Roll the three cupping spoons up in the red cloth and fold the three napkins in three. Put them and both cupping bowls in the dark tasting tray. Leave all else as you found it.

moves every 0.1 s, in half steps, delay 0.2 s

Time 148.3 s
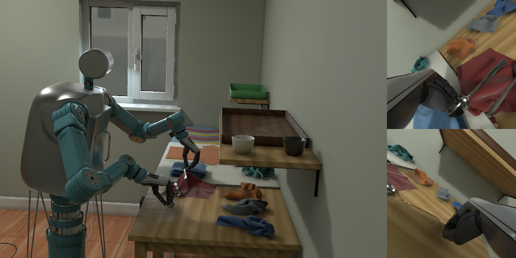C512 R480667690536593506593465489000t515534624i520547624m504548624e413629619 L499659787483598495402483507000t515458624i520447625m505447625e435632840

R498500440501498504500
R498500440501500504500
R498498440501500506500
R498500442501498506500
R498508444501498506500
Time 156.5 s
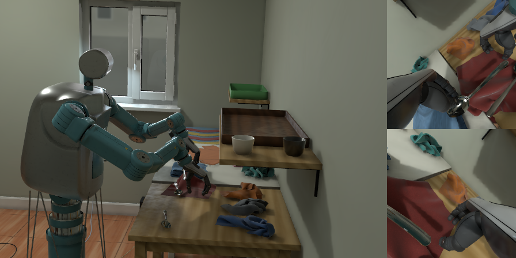C512 R509673738496600501600504494043t515518624i521576625m504576625e452627674 L499659786483598495402483507000t515459624i522447625m505447625e435632840

R500508500
R500508500
R500506500
R500506500
R498508500
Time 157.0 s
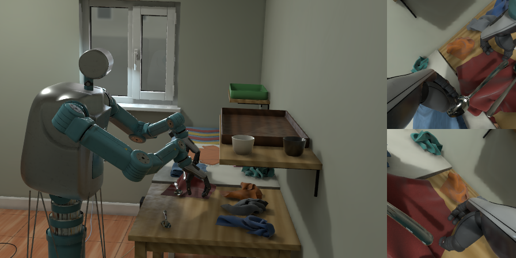C512 R509675738496600501600504494043t515518624i521576625m504576625e451628674 L499659786483598495402483507000t515459624i522447625m505447625e435632840

R498508500
hold
Rm501500501
R498510500
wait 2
R498508500
R498508500500500500500m500501501
R498508500500500498500i500501500
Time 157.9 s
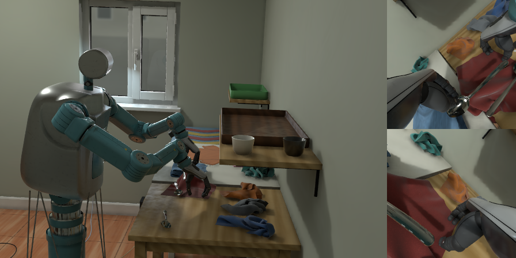C512 R509675738497600501600503494043t515518624i521576625m504575625e451628674 L499659786483598495402483507000t515459624i522447625m505447625e435632840

Rm500502501
hold
R498508500
hold
Rm500503501
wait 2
R498508498500500500500i500501501 Lt503485494m499504497
R498508498500500498500
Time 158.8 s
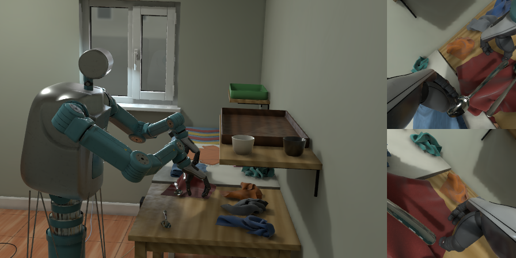C512 R509675739499600501600501494043t515518624i521576625m504576625e451629674 L499659786483598495402483507000t515459624i522447625m505447625e435632840

R498508498500500498500m500503501
Ri500501500
Li498511495m501503499
Rt500499500
hold
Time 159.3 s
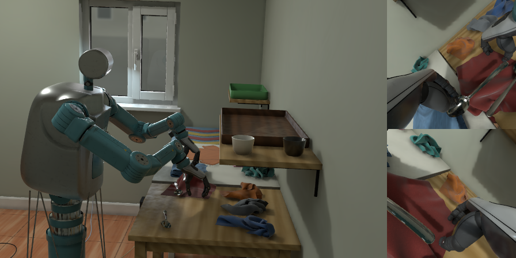C512 R509675739501600501600499494043t515518624i521576626m504577625e451629673 L499659786483598495402483507000t516458624i522447625m504447624e435632840

hold
hold
Ri500500499m500501500
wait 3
Rt500504500i500496500m500496500
hold
Rm500495500
Rt500504500i500497500m500496500
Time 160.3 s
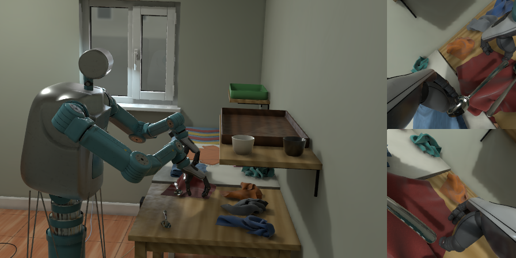C512 R509675738501600501600499494043t515518624i521576625m504576625e451629674 L499659786483598495402483507000t515458624i521447625m504447624e435632840

Rt500504500i500497500m500496500
Ri500497500m500496500 Lt502486495i499512495m500504499
Rt500505500i500497500m500496500
Ri500497501m500496501
Rt500505500i500497501m500496501
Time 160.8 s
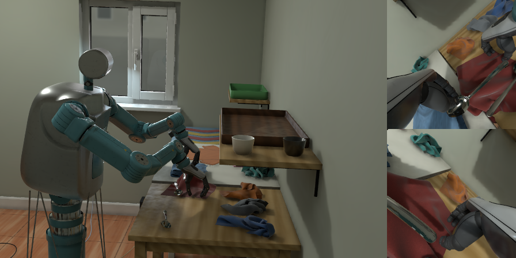C512 R509675739500600501600500494035t515520624i521570625m504570625e451629674 L499659786483598495402483507000t515458624i521447625m504447624e435632840

Rt500506500i500496500m500495500
Rt500506500i500494500m500495500
Rt500506500i500494500m500495500
Rt501506500i500495500m500495500
Rt501507500i500494500m500495500
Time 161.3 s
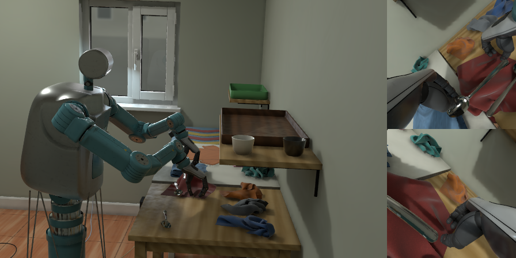C512 R509675739501600501600499494023t515525625i521564626m504562625e451629674 L499659786483598495402483507000t515459624i521447625m504447625e435632840

Rt501507500i500494500m500495500
Rt500508500i500494500m500495500
R502508498t500508499i500493500m500495500
Rt500509499i500493499m500494500
Rt500509499i500493498m500494500
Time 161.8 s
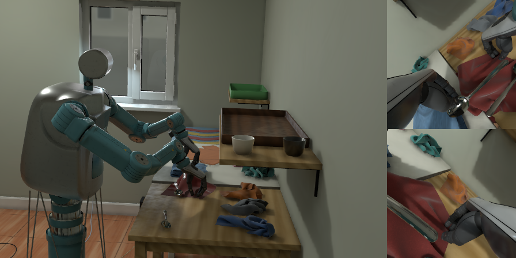C512 R509675739500600501600500494009t515531625i521555626m504554626e451629674 L499659786483598495402483507000t515459624i521447625m504447625e435632840

hold
Rt501507498m500498499
Rt502517494i499490496m500495497
Rt503526489i498484493m501491495
Rt504529488i497482492m501490495
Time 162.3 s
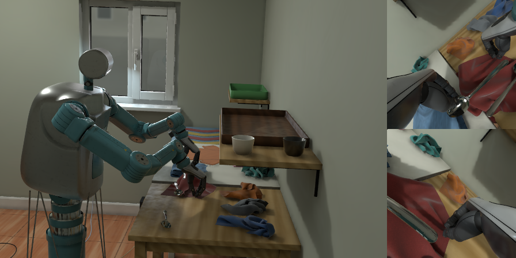C512 R509675739501600501600499494000t515537625i521549625m504549626e451629674 L499659786483598495402483507000t515459624i521447625m504447625e435632840

hold
Lt501485494m500504498
Rt504529487
Ri497483492
hold
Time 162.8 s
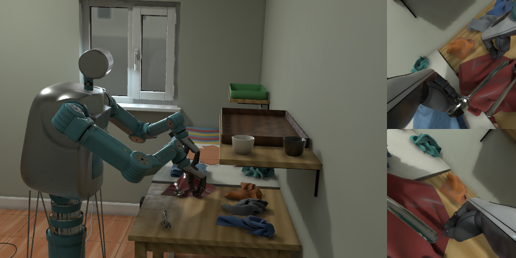C512 R509675739501600501600499494000t515537625i521547625m505548626e451629674 L499659786483598495402483507000t515459624i521447625m504447625e435632840

hold
R497502492498500502500 L499504496
R496498484 L499506490
R497496478 L498510482
R496496474 L495510478500502498500
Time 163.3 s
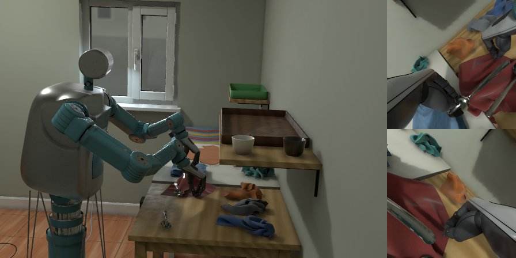C512 R509675738500600500600500494000t515537625i522547625m505547626e451629673 L499660786483598495402483507000t514459624i521447625m504447625e435632840

R496498472 L495512477
R494500473 L494512475500500498500
R494500473 L496512474
R496502470 L494512473
R496500470 L494512471500500498500
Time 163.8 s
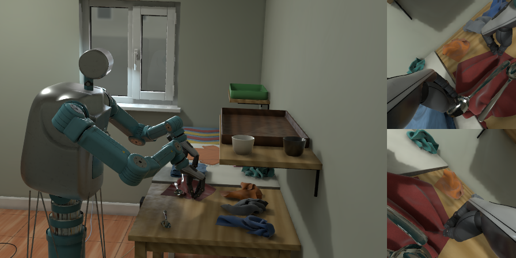C512 R508674731500600500600500494000t515538625i522547625m505547626e450630667 L498663780484599495401484507000t514459624i521447625m504447625e435635837

R496500470 L494512471
R496500474 L497510476
R498500482 L498508482
R499500490 L499504490
hold
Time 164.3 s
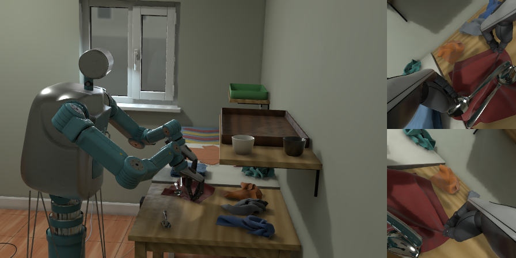C512 R506674724500600500600500494000t515538625i522547625m505547626e448630660 L497666773485599495401485507000t514459624i521447625m504447625e436638832

hold
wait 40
R497500492 L499500490
R496500482 L498502482
R494500475e496494474 L496504474502500498500
R494500471 L496506472
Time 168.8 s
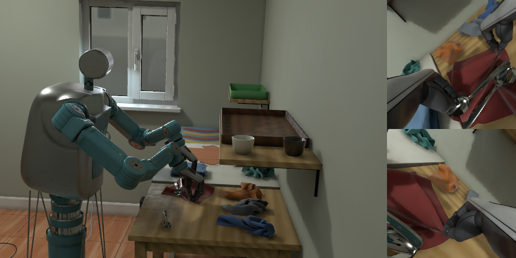C512 R506674722500600500600500494000t515538625i522547625m505547626e447630658 L496666771485599495401485507000t514459624i521447625m504447625e437638831

R494500471 L496506470
R494500469 L496504470e508502483
R494500469 L494504471e508502483
R494498471 L494504471e507504481
R494500471 L496506470
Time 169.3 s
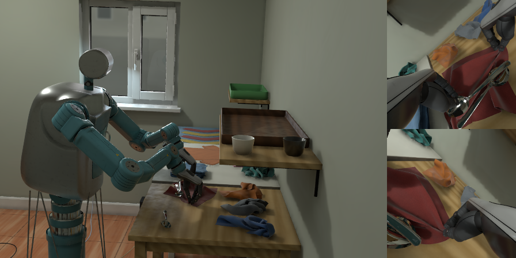C512 R504674714500600500600500494000t515538625i522547625m505547626e445629651 L495667764486599495401486507000t514459624i521447625m504447625e438640826

R494500473 L496504472
R495500478500500498500 L497504478
R498498484 L498504484
R499500492 L499502490
R499500496 Lt502486495
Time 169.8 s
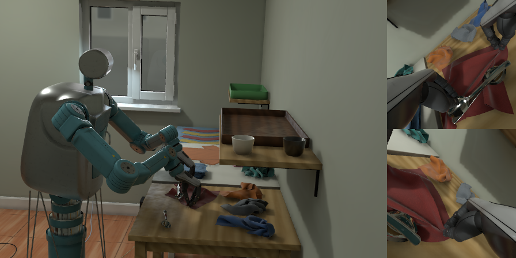C512 R503674708501600500600499494000t515538625i522547625m505547626e442629645 L494669757486599495401486507000t514459624i521447625m504447625e440641821

hold
hold
hold
hold
hold
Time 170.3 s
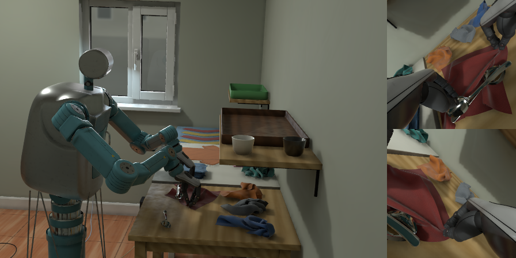C512 R503674707501600500600499494000t515538625i522547625m505547626e442629644 L494669756486599495401486507000t514459624i521448625m504447625e440641820

hold
hold
hold
hold
hold
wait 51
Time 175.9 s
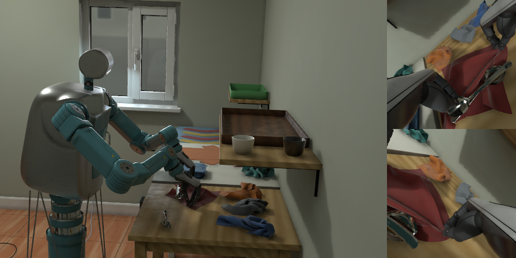C512 R503674707501600500600499494000t515538625i522547625m505547626e442629644 L494669756486599495401486507000t514459624i521448625m504447625e440641820

R505500493 L501500496
R512500486 L503500490500500502500
R518500481 L506500483501500504500t503485494m501505497
R520500481 L505500481499500506500
R520500481 L505500481499500506500
R519498479 L505500481501500506500
R520500481500500502500 L505500481501500506500
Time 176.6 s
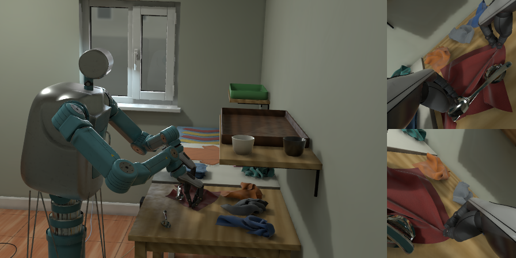C512 R506674704501600500600499494000t515538625i522547625m505547626e442628642 L495669753483598495402484507000t515459624i521448625m504447624e442641816

R520500481 L505502481
R520504483 L508506483499500504500
R520506483 L506508483499500506500
R516506488 L504508487
R511504490 L503508492500500502500
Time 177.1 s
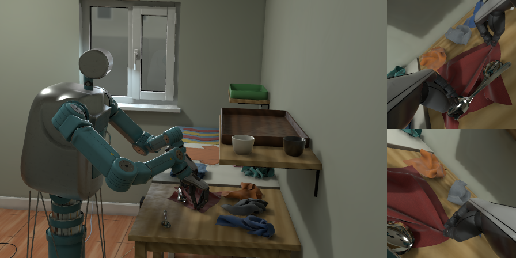C512 R511674699500600500600500494000t515538625i522547625m505547626e442627641 L496669748479598495403479507000t515459624i521448625m505448624e445640811

R505504495
L502502498t502483493i499510496
hold
hold
hold
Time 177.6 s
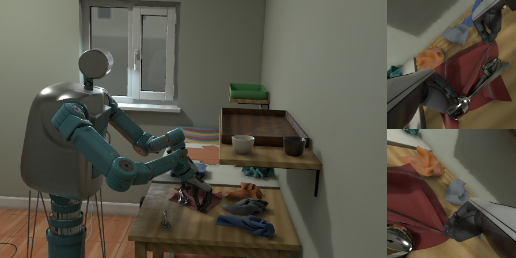C512 R514675697500600500600500494000t515538625i522547625m505547625e442626641 L497671746476597495403477507000t515459624i521448625m505448624e445640809

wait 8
Lm500505498
Rt503523491i498489495m499496497 Lt502487495i500507497m500502499
Rt501505497i499507501m499510500 Lt501500498i500497499m500494500
Rt500487499i500521501m499521500 Lt501512500i501488500m500489500
Rt500482500i499521501m500525501 Lt501515501i500487501m500489501
Rt500481501i498523499m500518500 Lt500514501i500489501m500491501
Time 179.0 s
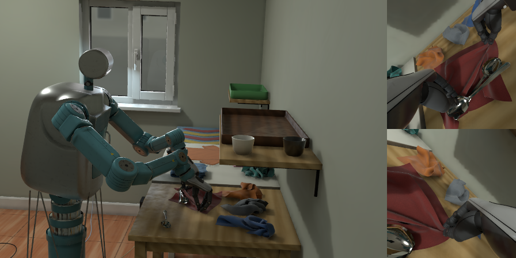C512 R514675697500600500600500494000t515539625i523549625m504549625e442626641 L497671746476597495403477507000t515459623i521446625m504446624e445640809

Rt500491500i498517498m500510499 Lt500506500i500496500
hold
Ri500500501
Ri501499501 Lt500500501
Rt500507500m500500501
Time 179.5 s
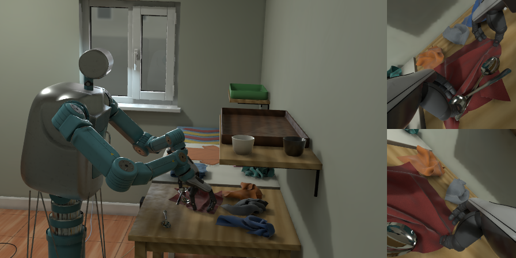C512 R514675696500600500600500494040t515521624i520577624m504574625e442626641 L497671746476597495403477507025t515474624i521433625m504433625e445640809

Rt501515498i500495500m500497500
Rt502521495i500490499m500494499
Rt501517496i500490499m500494499
Rt500506499i500495499
Rt499498501i500501500m500498500
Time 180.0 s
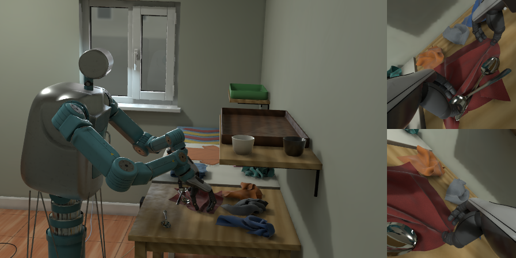C512 R514675697500600500600500494023t516534622i521572625m504573624e442626641 L497671746476597495403477507025t515474625i521433625m504433625e445640809

Rt499494503m500499501
Rt499494502i500503501
hold
Rt500497501
R500490500 L500490500
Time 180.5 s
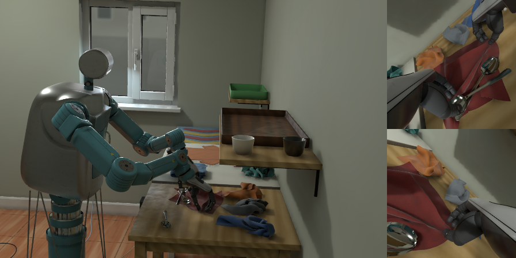C512 R514675697500600500600500494017t515537622i521569624m504569625e442626641 L497671746476597495403477507025t515473625i521433625m504433625e445640809

R500478500t500498501i500501500 L500478500502500498500
R500468500500500498500t500492501i500498501 L498470500501500496500
R498468500t500488500i500502500m500505500e507482493 L498472500503500494500
R494472501t500489500 L498476502503500494500
hold
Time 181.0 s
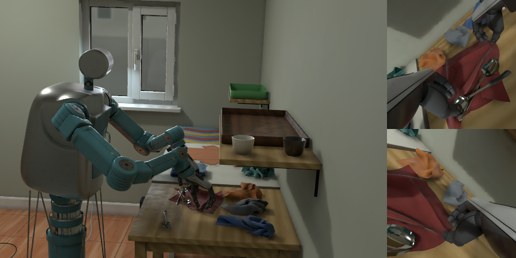C512 R514671697501600500600499494023t515531624i521571625m504568625e442625640 L497667746478597496403478507025t515473625i521433625m504433625e446639809

hold
hold
R491494505t500506500i500495500m500495500 L498496512502500498500t500494500i500505500m500506500
R479488511t500512500i500490500m500489500 L493492525501500494500i500510500m500510500
R468484517t500512500i500489500m500489500 L489488538503500490500t500494500i500504500m500505500
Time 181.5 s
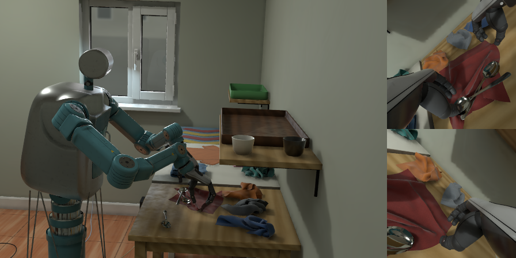C512 R513668697501600500600499494037t515521624i521573625m504573625e443623639 L497664747481598497402481507025t515473625i521433625m504433625e447638809

R463484521t500510500i500489500m500489500 L488488544503500490500t500494500i500505500m500505500
R459486526500500502500t500502500i500498500m500499500 L488488544504500487500t500496499i500502500m500501500
R460490530t501510497i500493498m500497499 L490490542504500487500t500491497i500507498m500504498
R460494534t500502500i500498500m500497500 L489494536503500492500t500497499i500502499m500501499
R461500536t500504499i500497499m500497499 L492494531501500494500t500494498i500503499m500502499
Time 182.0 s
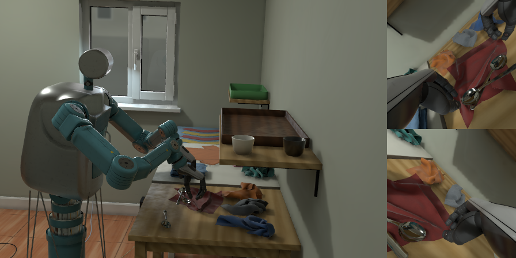C512 R506664700501600500600499494011t515534624i521560625m504560625e443624639 L495662755488599499401488506009t516465625i521441625m504441626e443639818

R461504538t501511496i499492497m501495498 L492496527499500496500t501491497i500505498m500503499
R461506542t500498500i500501500m501500500 L493496525499500496500t501489496i499506498m500504499
R464506543t500504499i500498500m500498500e508510529 L493498523t499506502i500497501m500499501
R464508545t500497501i500502501m500501501e508510531 L493498523499500496500t500504502i500498501
R466508543t501505499i500496499m500499500 L493498521499500496500t500507502i500497501
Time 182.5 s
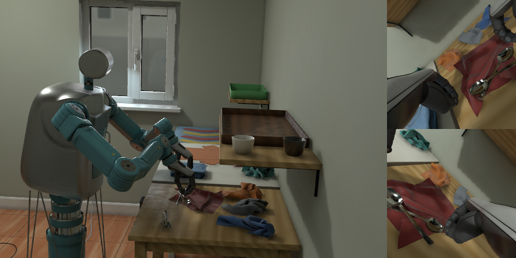C512 R496664710500600500600500494000t516543622i521553623m504556624e443627644 L493660764495600500400495506000t516457622i521446624m504445624e439639826

R469512539t500496502i500502501m500501501 L495498519499500496500
R474514532t500504499i500497499m500498499 L495500519
R480516527t500497501i500502500m500501500 L493500519500500498500
R485524520t500496501i500503501m500501501 L492500517
R488530516 L494500515
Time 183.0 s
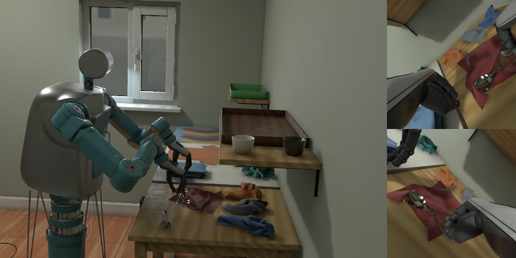C512 R486667721500600500600500494000t516541623i521554624m504556625e444631652 L491660770499600500400499506005t515463624i521443625m504444625e435639832

R493528509i500501501 L495500511
R495522507 L497500508
R496514503
hold
hold
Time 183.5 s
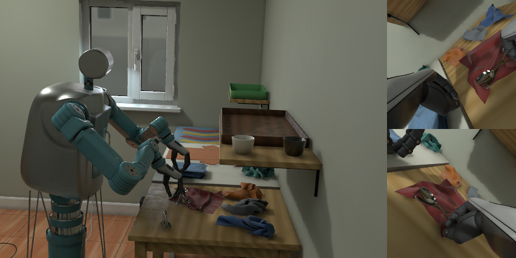C512 R483673725500600500600500494005t515537624i521557625m504557626e442634655 L489660773500600500400500506005t515464624i521443625m504444625e433638835

hold
hold
R502504498
R504506497500500502500
R503506495
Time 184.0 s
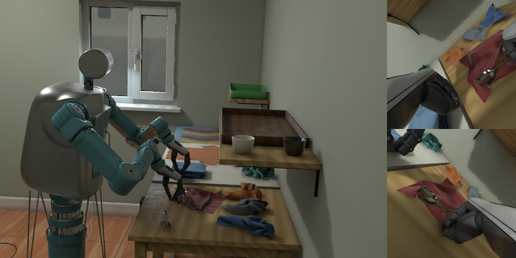C512 R483674725500600500600500494005t515537624i521557625m504557626e442635655 L489660773499600500400499506005t515464624i521443625m504444625e432638835

R503506495500500502500
R502506498
R502506500
hold
hold
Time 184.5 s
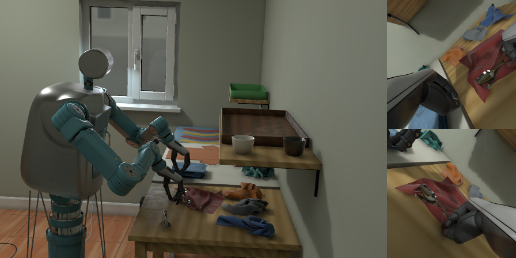C512 R484675724499600500600501494004t515537624i521556625m504556625e442635654 L489660773499600500400499506005t515464624i521443625m504444625e433638835

hold
Ri501502501m499502501
Rt500500501
hold
hold
